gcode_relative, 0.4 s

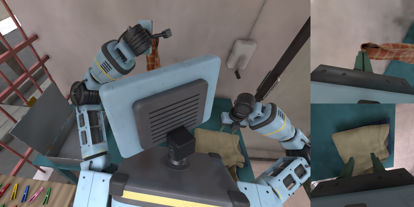R 428 -263 903, 0 0 -100, 2 -100 0, 49. L 592 158 1286, 94 0 -33, -33 -4 -94, 2. Base. Camera -44 47 1569, 67 8 -74, 14 -99 2

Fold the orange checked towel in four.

T2 G91 G1 X5.9 Y-16.9 Z0.4 A0.0 B0.0 C0.0 S0.0
M100 (base) -7.0 17.7 0.0
